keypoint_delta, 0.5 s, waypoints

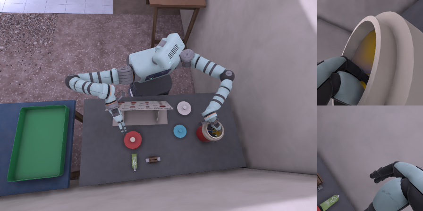R -119 859 179, 13 94 -32, 36 -34 -87, 81, tips 13 -10 103, 18 89 104, 3 90 105. L 504 1043 208, 22 96 17, -74 5 67, 0, tips 12 -31 104, 14 -46 105, 5 -38 53. Base. Camera 1172, 9 94 32, 100 -10 0

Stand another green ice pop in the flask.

R500500499499499502499501501 L498503499511495511511495511t503490497i501509496m500500500 B500500500
